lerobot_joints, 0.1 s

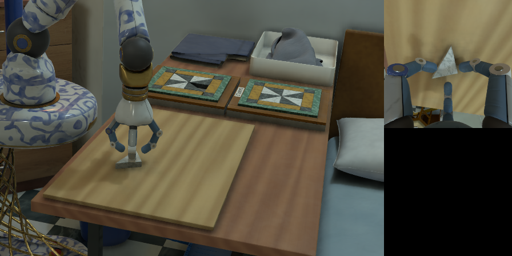R joints -10 34 -48 116 35 46 -44, 420 -192 38, 0 1 -100, 97 -25 0, 47, tips 0 -31 132, 27 15 133, -27 16 133. Torso joints 466. Base. Camera 831 -1498 723, -19 90 -40, 97 24 7
{"j1.pos": -10.4, "j2.pos": 33.6, "j3.pos": -47.9, "j4.pos": 115.6, "j5.pos": 35.1, "j6.pos": 46.3, "j7.pos": -44.1, "grip.pos": 33, "thumb_x.pos": 0.0, "thumb_y.pos": -31.3, "thumb_z.pos": 132.1, "index_x.pos": 27.3, "index_y.pos": 15.3, "index_z.pos": 132.9, "middle_x.pos": -27.2, "middle_y.pos": 15.7, "middle_z.pos": 132.9, "t1.pos": 465.9, "forward.pos": 0.0, "left.pos": 0.0, "turn_left.pos": 0.0}

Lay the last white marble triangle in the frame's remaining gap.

{"j1.pos": -10.1, "j2.pos": 34.1, "j3.pos": -47.4, "j4.pos": 115.7, "j5.pos": 35.6, "j6.pos": 45.8, "j7.pos": -44.3, "grip.pos": 32, "thumb_x.pos": 0.0, "thumb_y.pos": -31.2, "thumb_z.pos": 132.1, "index_x.pos": 27.3, "index_y.pos": 15.2, "index_z.pos": 132.9, "middle_x.pos": -27.1, "middle_y.pos": 15.6, "middle_z.pos": 133.0, "t1.pos": 465.9, "forward.pos": 0.1, "left.pos": -0.1, "turn_left.pos": 0.0}
